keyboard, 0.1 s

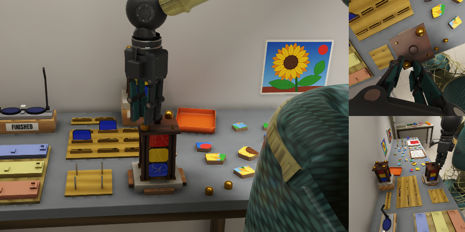R -50 431 1010, 0 100 0, 84 0 -54, 25. Base. Camera 1426, 1 40 92, 100 -3 0

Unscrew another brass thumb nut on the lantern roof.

> f1 w1 e10
